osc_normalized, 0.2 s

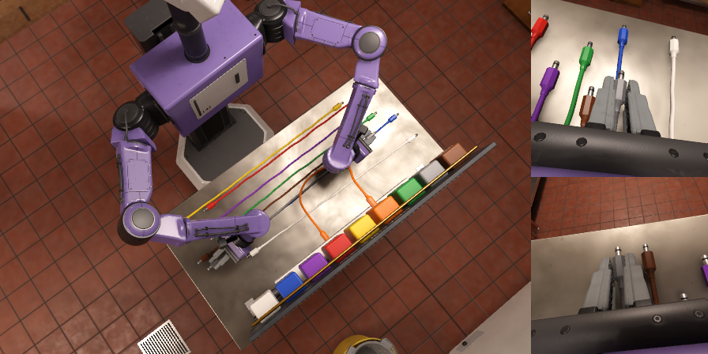R 487 -333 49, 1 -81 -58, -100 -1 -1, 15. L 496 317 50, 1 81 -58, 100 -1 0, 15. Base. Camera 595 -213 1345, -16 13 -98, 64 77 -1

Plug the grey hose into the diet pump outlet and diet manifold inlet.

[-0.290, 0.013, 0.033, 0.000, 0.000, 0.000, 0.99, -0.294, 0.015, 0.032, 0.000, 0.000, 0.000, 0.99, 0.000, 0.000, 0.000]
